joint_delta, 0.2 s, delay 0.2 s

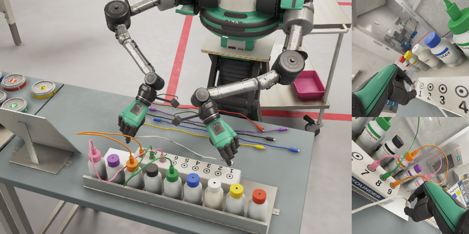R joints 83 49 -104 99 26 -66 76, 580 -250 85, 16 -30 -94, 98 -9 20, 3, tips 15 33 124, 16 57 126, 6 45 63, -10 43 56, -22 42 51. L joints 67 8 -74 63 11 -102 80, 606 108 109, 1 36 -93, -78 -58 -23, 4, tips 15 -33 124, 16 -58 125, 7 -44 64, -10 -42 57, -22 -41 52. Torso joints 335. Base. Camera 1527 286 1072, -72 -27 -64, -33 94 -3

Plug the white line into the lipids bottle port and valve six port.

R447479563567486474748497t502512497i502488496m500500500r500500500l501500500 L515503584480474547678496t501493498i501506498m500500500r500500500l501501500 B500500500
